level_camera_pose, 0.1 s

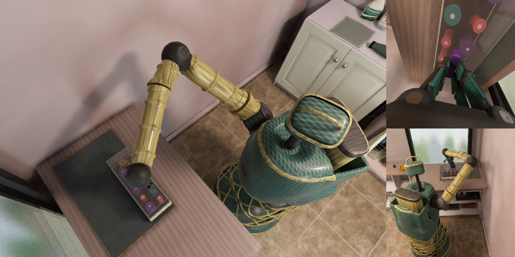R -220 1037 315, -25 93 28, -75 -1 -66, 15. Base. Camera 1212, 3 88 47, 100 -3 0
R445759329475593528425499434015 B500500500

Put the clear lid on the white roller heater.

R445759329475593528425499434007
